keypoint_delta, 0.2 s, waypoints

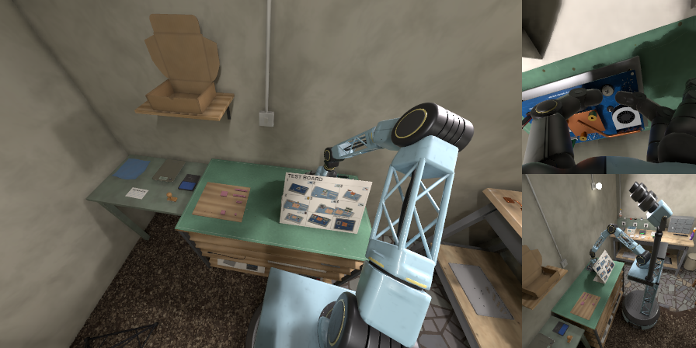R 377 877 681, -1 100 1, -88 -1 47, 19, tips 0 -22 158, 30 124 157, 0 20 160, -30 125 157. Base. Head 15 48. Camera 1740, 0 74 67, 100 0 0

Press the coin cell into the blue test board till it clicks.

R502499500490500504505500496t500505500i500500500m500495500r500500500
